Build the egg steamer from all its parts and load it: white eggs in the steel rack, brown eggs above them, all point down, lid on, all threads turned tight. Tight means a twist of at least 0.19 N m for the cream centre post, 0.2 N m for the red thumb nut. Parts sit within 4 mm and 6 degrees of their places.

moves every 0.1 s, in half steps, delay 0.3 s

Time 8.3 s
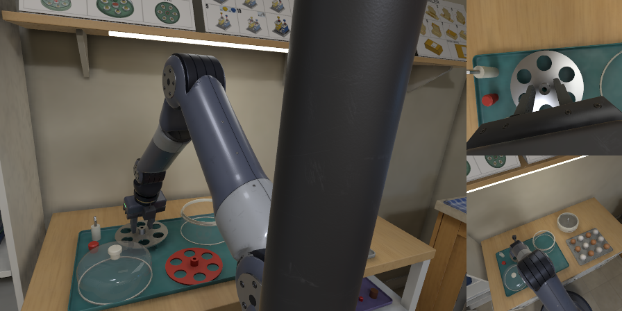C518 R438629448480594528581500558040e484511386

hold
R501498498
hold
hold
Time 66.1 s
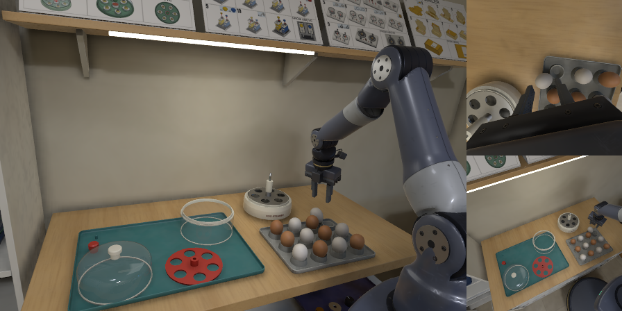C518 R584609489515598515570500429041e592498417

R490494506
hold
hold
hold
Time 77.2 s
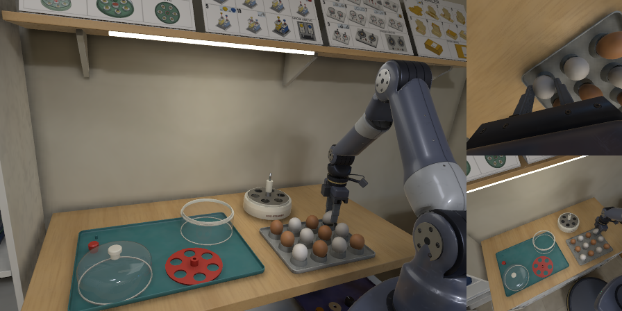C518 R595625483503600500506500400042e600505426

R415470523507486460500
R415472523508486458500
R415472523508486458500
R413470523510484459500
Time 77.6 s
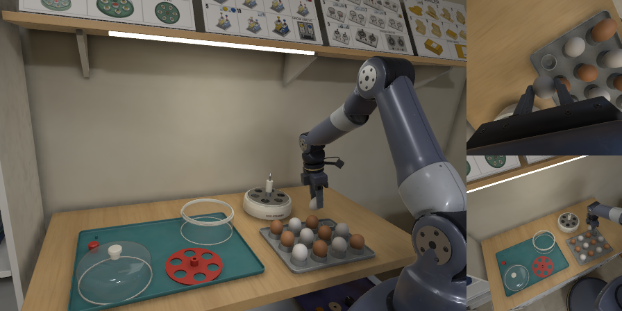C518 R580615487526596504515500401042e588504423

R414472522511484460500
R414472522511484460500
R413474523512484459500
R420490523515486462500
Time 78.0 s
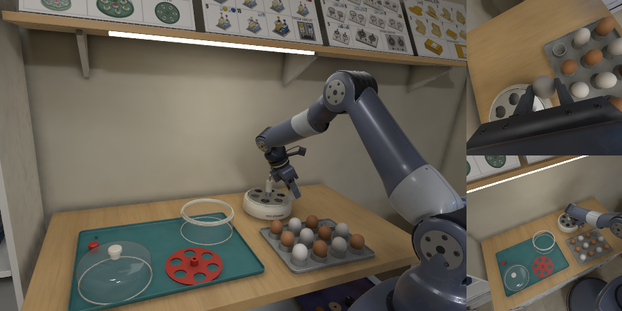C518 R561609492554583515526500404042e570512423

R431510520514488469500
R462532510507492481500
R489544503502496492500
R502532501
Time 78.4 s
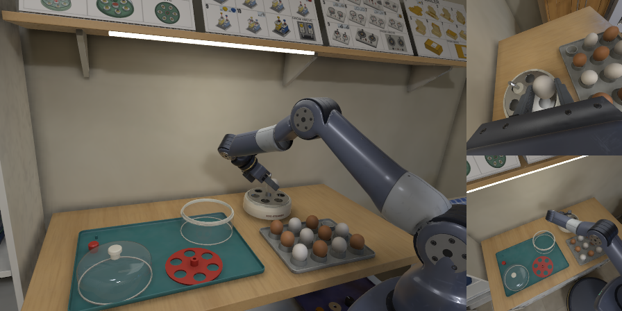C518 R542606498572563529537500407042e553529424

hold
hold
hold
hold
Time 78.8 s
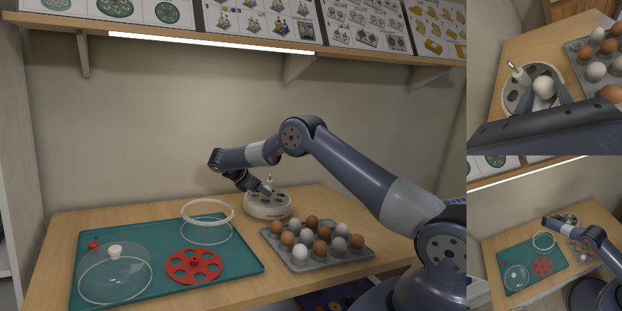C518 R539613499575557532539500408042e547540425

hold
R503496502
hold
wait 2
R504504505500498507500
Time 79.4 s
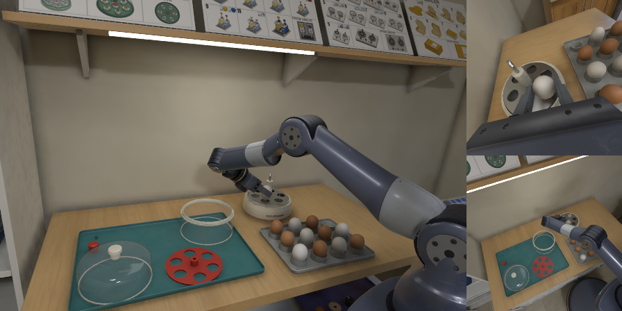C518 R539613499575558532539500408042e547540425

R507512508500494512500
R506516506499496509500
R502518501
R502516501
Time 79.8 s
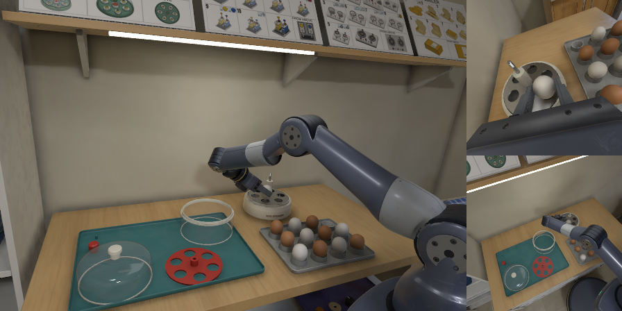C518 R539613499574559532540500408042e548539425

R503512499
hold
hold
hold
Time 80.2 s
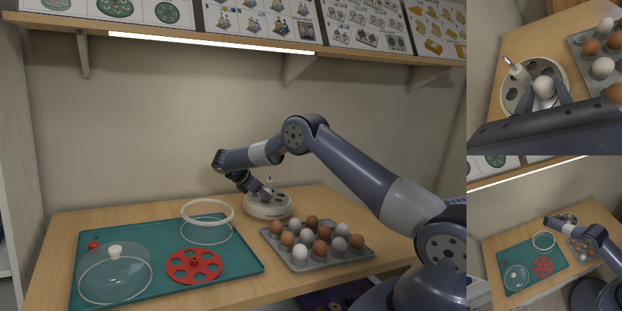C518 R540617500571562533541502409042e548539426

R503498499500500500510
R503498499500500500505
hold
hold
R501482498
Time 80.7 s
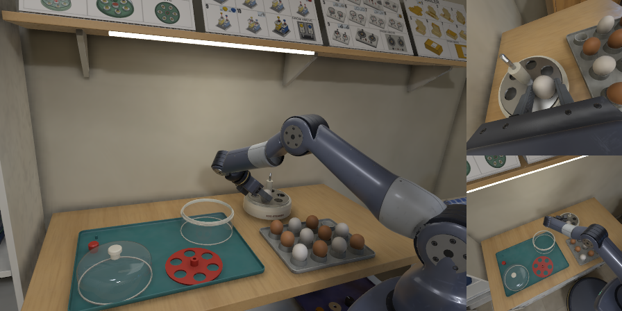C518 R540618500571562533541502409044e548540426

R501454498
R509436489498494508500
R522432474493486517500
R537452457485478526508
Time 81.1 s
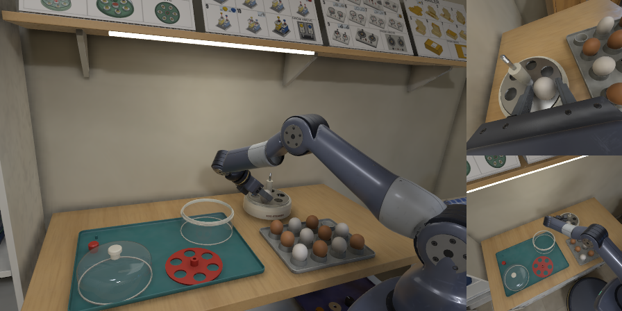C518 R540616500571562533541501409047e549539426

R547488439478472534500
R552514431473468538500
R554526427468464539500
R552534426466464536500
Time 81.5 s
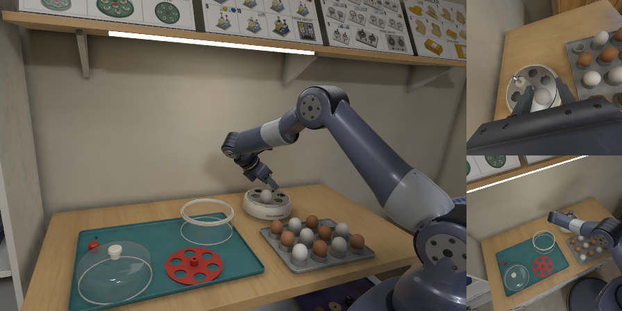C518 R544604495560571536550502413049e557518419

R549540431466468531500
R542546443470474524500
R528548463479482516500
R514540480488490509500
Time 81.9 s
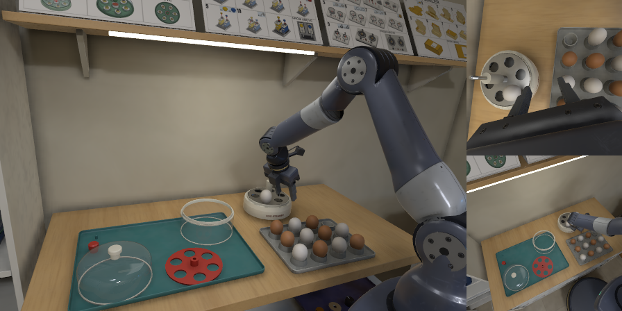C518 R555609480529591529570501429055e574499410

R507518492
hold
hold
hold
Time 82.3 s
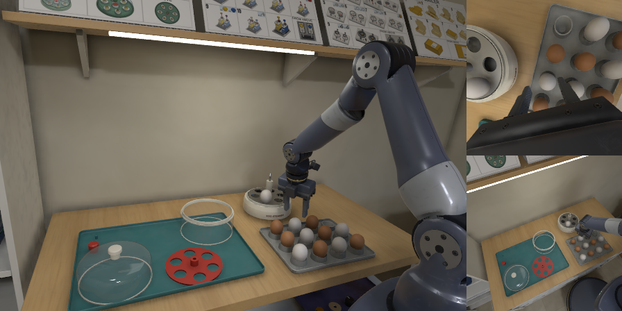C518 R561618471513598517580500440055e580497411

R504522498
R505542496
R504546498
R502540497
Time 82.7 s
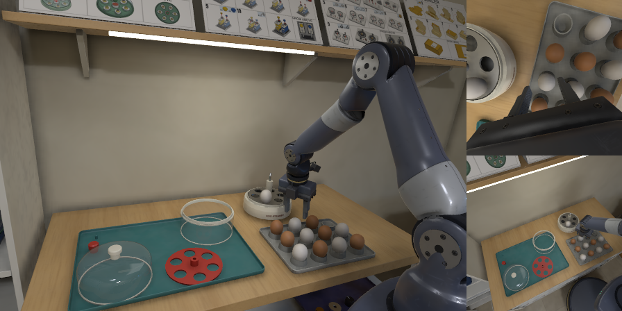C518 R561619471513598517580500440055e580497412

R502524497
R501508498
hold
R502498501500498500482
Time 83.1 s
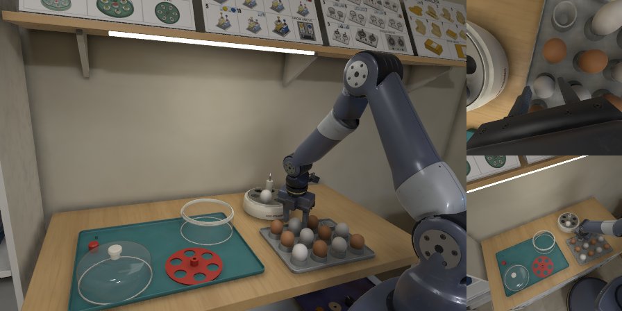C518 R562629470513598516580500440055e578502416

hold
R501498498
hold
hold
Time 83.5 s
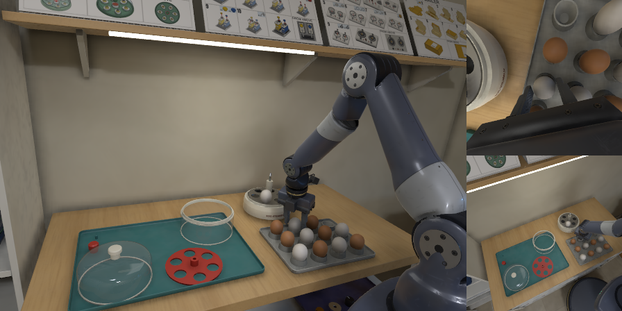C518 R562629470513598517580500440045e578502417

R501498498500500500495
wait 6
R500464500
R499428502
R493406512
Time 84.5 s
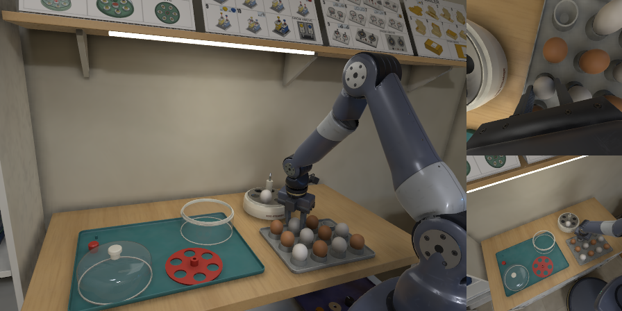C518 R562629470513598517580500440041e578502417

R486402529
R476408546
R470420559500502500500
R462432573
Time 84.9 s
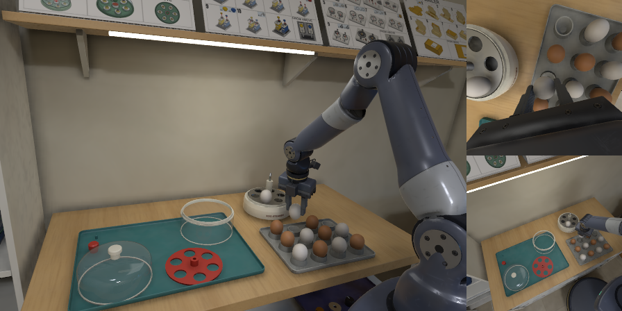C518 R560614472513598517580500440041e581497411

R458444580
R456452583
R455454585
R455458585
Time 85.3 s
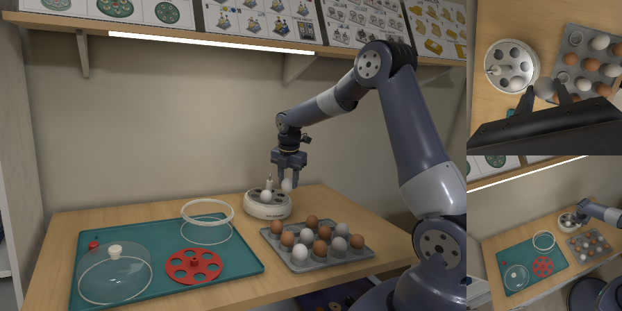C518 R553598487513598516580500440041e581497411

R455462585
R459478578
R464496569502502501500
R469516561
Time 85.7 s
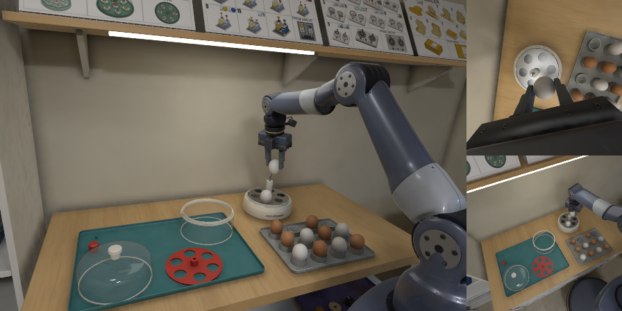C518 R543588505513598516580499440041e575508422

R478546545
R486570529
R495582513
R498578503
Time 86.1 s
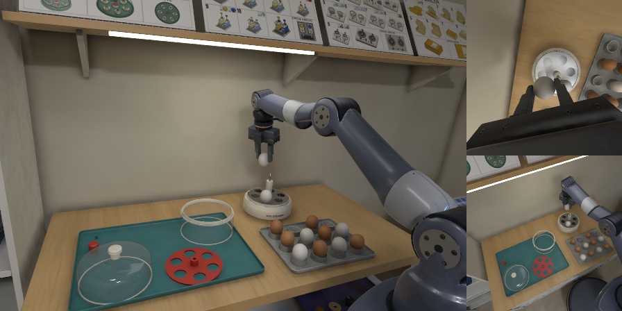C518 R535590520513598516579499439041e568528434

R500572500
R501552498
R501522498
hold
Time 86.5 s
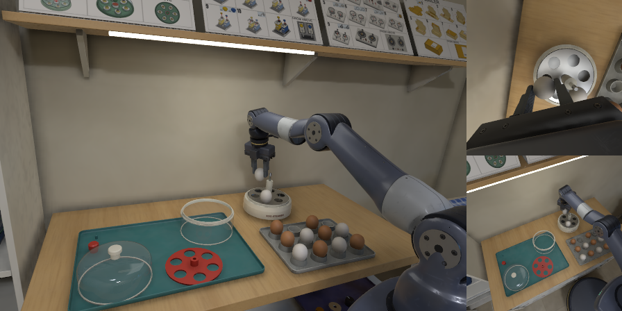C518 R534607522513598516579500439041e566539438

R503498499
hold
R502502497
R502508497
